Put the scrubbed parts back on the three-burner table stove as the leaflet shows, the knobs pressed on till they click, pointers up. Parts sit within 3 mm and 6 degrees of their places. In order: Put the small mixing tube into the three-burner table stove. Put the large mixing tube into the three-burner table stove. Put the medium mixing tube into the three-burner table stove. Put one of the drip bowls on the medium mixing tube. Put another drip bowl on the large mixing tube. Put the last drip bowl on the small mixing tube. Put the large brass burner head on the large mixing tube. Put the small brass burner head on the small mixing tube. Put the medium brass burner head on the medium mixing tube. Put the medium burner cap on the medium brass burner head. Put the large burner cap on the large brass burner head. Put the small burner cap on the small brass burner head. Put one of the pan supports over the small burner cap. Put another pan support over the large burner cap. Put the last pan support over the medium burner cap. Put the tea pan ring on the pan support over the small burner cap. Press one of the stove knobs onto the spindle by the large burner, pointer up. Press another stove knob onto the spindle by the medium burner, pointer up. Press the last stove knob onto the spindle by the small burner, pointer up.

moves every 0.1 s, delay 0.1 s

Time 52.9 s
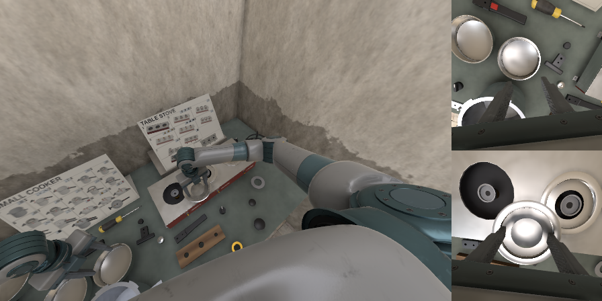C552 R458683330501600499578500563090e543614341 L390666255500600500536500593062e340566195

R426501496e426493486
R436505496
R450508497
R469508498
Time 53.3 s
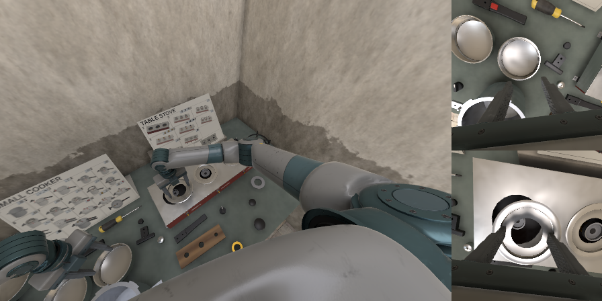C552 R437684329501600499578500563090e522612336 L391666255500600500536500593062e341566195

hold
hold
hold
hold
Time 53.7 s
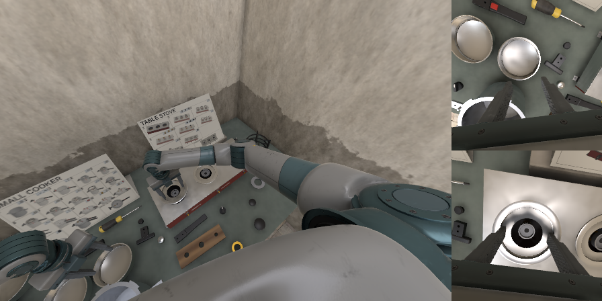C552 R433685328500600500578500563090e518613334 L391666255500600500536500593062e340566195

hold
R501508499
R502516498
R502520498
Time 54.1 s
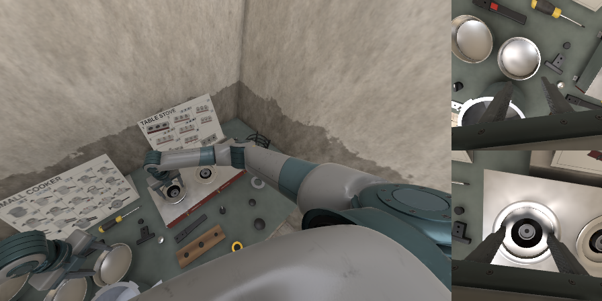C552 R433687328500600500578500563090e518613334 L391666255500600500536500593062e340566195

R502518499
R501512499
R502507499501500500490
R501501499501500500490
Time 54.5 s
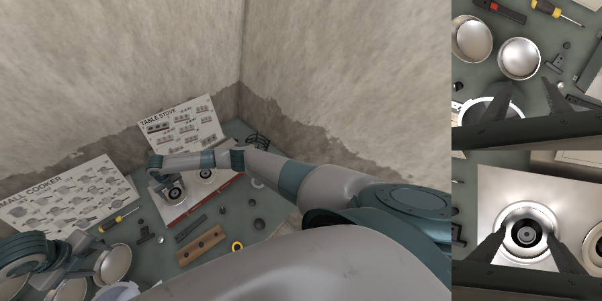C552 R433692328500600500578500563088e518615332 L391666255500600500536500593062e340566195

R501499499500500500490
hold
R501497500
R501492500
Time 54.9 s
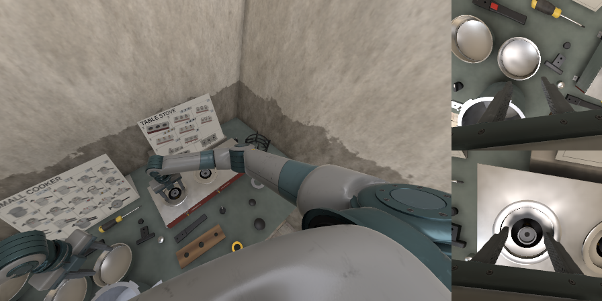C552 R433692328500600500578500563078e518615332 L391666255500600500536500593062e340566195

R502485498
R507475490
R513469479
R521472464500498500500e514500506
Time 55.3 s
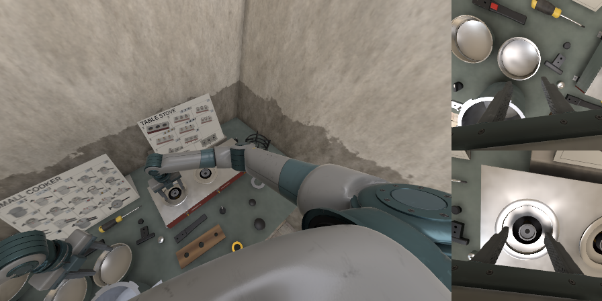C552 R435686326500600500578500563078e520614334 L391666255500600500536500593062e340566195

R529481451500497500496e518507502
R534491442500495500500e518513497
R536496438500494500500e518517493
R537499437500494500500e515518490
